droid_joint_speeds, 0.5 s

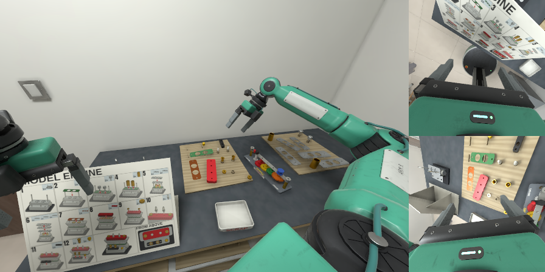R joints 84 86 -65 103 116 -84 22, 516 -468 255, 26 47 -84, 2 -88 -48, 110. L joints 116 39 -83 120 -60 99 -95, 411 121 318, 0 0 -100, 0 -100 0, 110. Torso joints 552. Base. Head -32 33. Camera 129 -49 564, 71 -45 -54, -53 -85 0

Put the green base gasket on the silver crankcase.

[0.77, -0.23, -0.80, -0.04, 0.01, -0.22, -0.26, 0.00, 0.01, 0.00, -0.01, 0.00, 0.01, -0.01, 0.00, 0.00, -0.001, 0.000, 0.000, 0.000, 0.00, 0.00]
